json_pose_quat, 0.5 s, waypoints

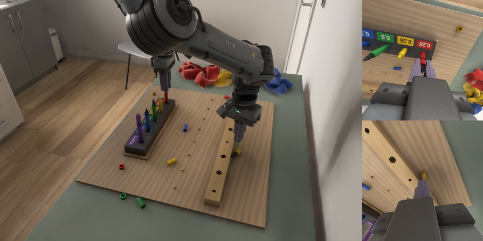R 362 -69 879, 0 1 -100, 92 -38 0, 0. L 63 101 920, 0 -1 -100, 0 100 -1, 14. Base. Camera 397 -755 1426, -25 77 -59, 95 30 -1
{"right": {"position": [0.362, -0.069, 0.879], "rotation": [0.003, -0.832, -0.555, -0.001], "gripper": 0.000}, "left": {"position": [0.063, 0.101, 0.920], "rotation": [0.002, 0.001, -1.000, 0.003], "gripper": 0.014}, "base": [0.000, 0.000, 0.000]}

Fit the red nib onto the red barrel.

{"right": {"position": [0.368, -0.061, 0.867], "rotation": [0.002, -0.835, -0.550, -0.002], "gripper": 0.024}, "left": {"position": [0.063, 0.101, 0.914], "rotation": [0.002, -0.169, -0.986, 0.003], "gripper": 0.000}}
